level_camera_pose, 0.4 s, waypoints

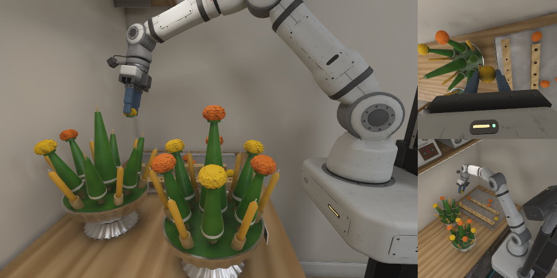R -238 87 647, -14 95 -28, 8 29 95, 37. Base. Camera 1156, 0 26 96, 100 0 0
R441522412486595472508529595037 B500500500

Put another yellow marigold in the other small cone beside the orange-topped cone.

R432522398490593466490533594035
